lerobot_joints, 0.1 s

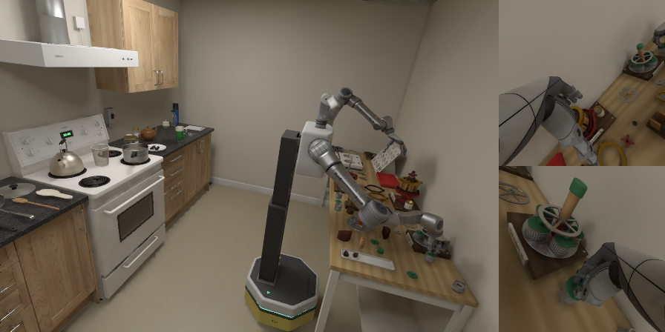R joints 46 43 -56 81 53 -45 16, 752 -229 909, 0 0 -100, 86 51 0, 5, tips 16 38 134, 26 57 135, 6 60 135, -11 46 60. L joints -31 134 23 118 101 -25 29, 592 391 1242, -1 0 -100, -96 29 1, 104, tips 9 10 133, 25 -112 135, 7 -113 135, -11 -113 131. Torso joints 856. Base. Camera 44 -1620 1772, -22 90 -37, 96 27 9
{"right_j1.pos": 46.1, "right_j2.pos": 43.2, "right_j3.pos": -56.2, "right_j4.pos": 81.1, "right_j5.pos": 53.3, "right_j6.pos": -44.8, "right_j7.pos": 15.6, "right_grip.pos": 4, "right_thumb_x.pos": 16.5, "right_thumb_y.pos": 37.9, "right_thumb_z.pos": 133.9, "right_index_x.pos": 26.1, "right_index_y.pos": 57.4, "right_index_z.pos": 135.4, "right_middle_x.pos": 5.9, "right_middle_y.pos": 59.9, "right_middle_z.pos": 135.1, "right_ring_x.pos": -10.7, "right_ring_y.pos": 46.2, "right_ring_z.pos": 60.3, "left_j1.pos": -31.3, "left_j2.pos": 133.9, "left_j3.pos": 22.5, "left_j4.pos": 118.0, "left_j5.pos": 101.3, "left_j6.pos": -25.1, "left_j7.pos": 29.3, "left_grip.pos": 100, "left_thumb_x.pos": 8.8, "left_thumb_y.pos": 10.0, "left_thumb_z.pos": 133.1, "left_index_x.pos": 24.9, "left_index_y.pos": -112.4, "left_index_z.pos": 134.9, "left_middle_x.pos": 6.5, "left_middle_y.pos": -112.6, "left_middle_z.pos": 135.3, "left_ring_x.pos": -11.4, "left_ring_y.pos": -113.3, "left_ring_z.pos": 131.3, "t1.pos": 855.8, "forward.pos": 0.0, "left.pos": 0.0, "turn_left.pos": 0.0}

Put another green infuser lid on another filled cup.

{"right_j1.pos": 45.2, "right_j2.pos": 45.1, "right_j3.pos": -55.2, "right_j4.pos": 87.6, "right_j5.pos": 50.6, "right_j6.pos": -48.0, "right_j7.pos": 20.0, "right_grip.pos": 0, "right_thumb_x.pos": 17.5, "right_thumb_y.pos": 53.0, "right_thumb_z.pos": 129.2, "right_index_x.pos": 24.2, "right_index_y.pos": 50.5, "right_index_z.pos": 132.7, "right_middle_x.pos": 6.7, "right_middle_y.pos": 53.6, "right_middle_z.pos": 132.7, "right_ring_x.pos": -10.7, "right_ring_y.pos": 46.3, "right_ring_z.pos": 60.2, "left_j1.pos": -31.1, "left_j2.pos": 133.8, "left_j3.pos": 22.4, "left_j4.pos": 118.2, "left_j5.pos": 101.1, "left_j6.pos": -25.1, "left_j7.pos": 29.4, "left_grip.pos": 100, "left_thumb_x.pos": 8.8, "left_thumb_y.pos": 9.9, "left_thumb_z.pos": 133.1, "left_index_x.pos": 24.9, "left_index_y.pos": -112.5, "left_index_z.pos": 134.8, "left_middle_x.pos": 6.5, "left_middle_y.pos": -112.6, "left_middle_z.pos": 135.3, "left_ring_x.pos": -11.4, "left_ring_y.pos": -113.3, "left_ring_z.pos": 131.3, "t1.pos": 856.2, "forward.pos": -0.1, "left.pos": 0.0, "turn_left.pos": 0.0}
